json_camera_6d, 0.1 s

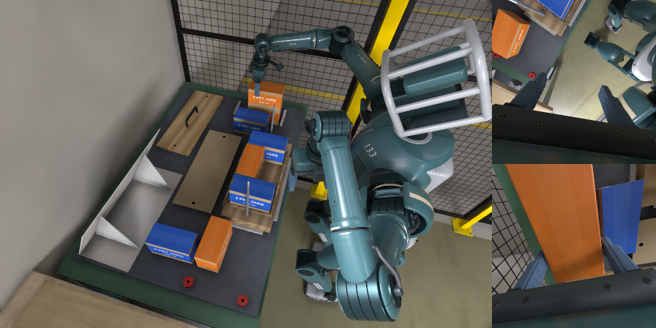R 60 -346 1271, -2 61 79, -24 77 -60, 81. L 163 52 720, -2 61 79, 100 -6 6, 82. Base. Camera 985, 1 -61 -79
{"right": {"position": [0.060, -0.346, 1.271], "rotation": [0.970, 0.206, -0.130, -0.242, 0.766, -0.596], "gripper": 0.081}, "left": {"position": [0.163, 0.052, 0.720], "rotation": [-0.085, -0.790, 0.607, 0.996, -0.058, 0.064], "gripper": 0.082}, "base": [0.000, 0.000, 0.000]}

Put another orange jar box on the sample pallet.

{"right": {"position": [0.060, -0.347, 1.270], "rotation": [0.970, 0.207, -0.128, -0.243, 0.765, -0.596], "gripper": 0.071}, "left": {"position": [0.162, 0.052, 0.720], "rotation": [-0.085, -0.790, 0.607, 0.996, -0.058, 0.064], "gripper": 0.082}, "base": [0.000, 0.000, 0.000]}
